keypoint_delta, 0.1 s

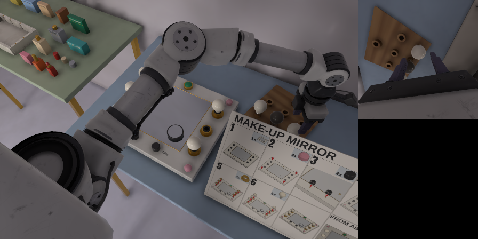R 338 676 426, 1 100 0, -3 0 -100, 61. Base. Camera 787, -5 83 55, 100 6 0

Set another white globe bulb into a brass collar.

R501501497499500500502500499 B500500500
